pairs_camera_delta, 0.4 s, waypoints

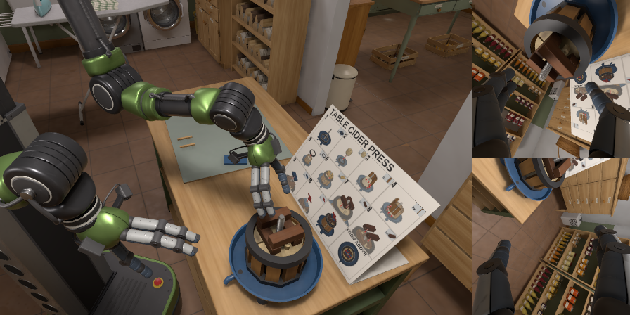R -121 172 523, 76 54 37, 64 -52 -57, 126, tips 0 -75 146, 12 74 147, -12 74 147. L 92 93 697, 30 94 15, 47 -28 84, 111, tips 0 64 146, 12 -64 147, -12 -64 147. Base. Camera 773, 1 -74 -67

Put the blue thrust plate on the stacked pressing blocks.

R: position x=+0 y=+0 z=+0 thumb thumb_x=+0 thumb_y=+0 thumb_z=+0 index index_x=+0 index_y=+0 index_z=+0 middle middle_x=+0 middle_y=+0 middle_z=+0 | L: position x=+4 y=-23 z=+23 rotation rx=-21.0 ry=-24.0 rz=-23.7 grip=+1 thumb thumb_x=+0 thumb_y=+0 thumb_z=+0 index index_x=+0 index_y=+0 index_z=+0 middle middle_x=+0 middle_y=+0 middle_z=+0 | base forward=+0 left=+0 turn_left=+0.0
